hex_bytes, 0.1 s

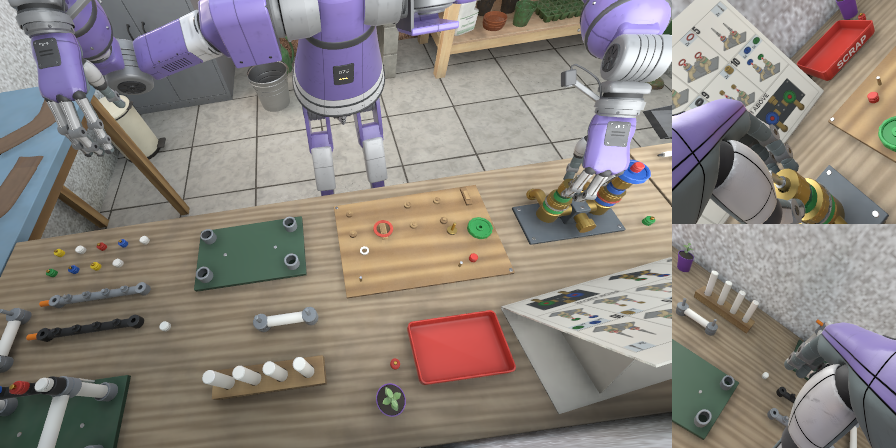R -425 347 442, 0 100 0, 14 0 -99, 96, tips 15 -12 123, 21 106 124, 4 106 125, -13 107 122. L 414 537 397, 0 100 1, 20 -1 98, 24, tips 15 -27 124, 25 -65 126, 6 -67 125, -10 -42 56. Base. Camera 663, -8 85 52, 100 9 0

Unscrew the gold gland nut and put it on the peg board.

8008008008008008000008008008008008008008008008008008008008047FE8007EA8025E7E79800800800800800800800800800800800800800800800
